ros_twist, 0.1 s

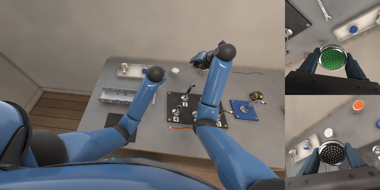R 692 -200 305, 59 15 -79, -16 -94 -30, 64. L 607 11 245, 66 -6 -75, 47 81 34, 64. Base. Camera 100 13 799, 54 10 -84, 19 -98 0

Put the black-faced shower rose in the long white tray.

right_twist: {linear: {x: 0.000, y: 0.000, z: 0.000}, angular: {x: 0.00, y: 0.00, z: 0.00}}
right_gripper: {position: 0.054}
left_twist: {linear: {x: 0.000, y: 0.000, z: 0.000}, angular: {x: 0.00, y: 0.00, z: 0.00}}
left_gripper: {position: 0.054}
cmd_vel: {linear: {x: 0.131, y: 0.017}, angular: {z: 0.11}}
